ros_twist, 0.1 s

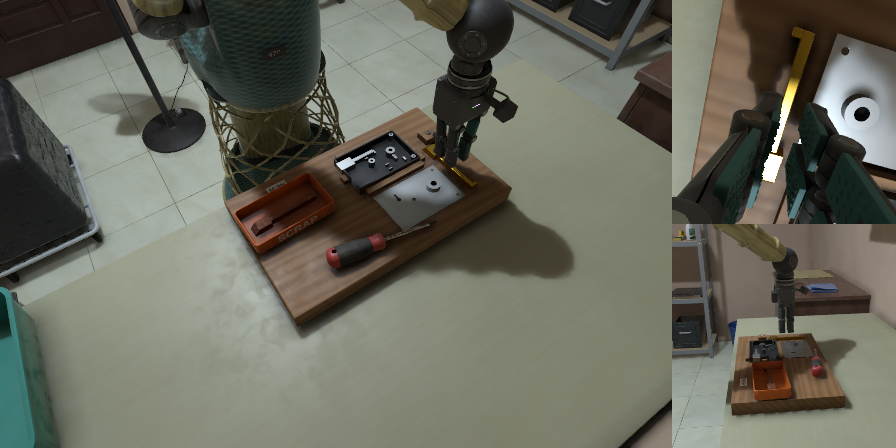R 712 188 88, 0 1 -100, 17 -99 -1, 16. Base. Camera 1142 -181 640, -54 17 -82, 38 92 -6

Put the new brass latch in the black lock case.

twist: {linear: {x: 0.001, y: 0.004, z: -0.068}, angular: {x: 0.00, y: 0.00, z: 0.00}}
gripper: {position: 0.016}
cmd_vel: {linear: {x: 0.000, y: 0.000}, angular: {z: 0.00}}
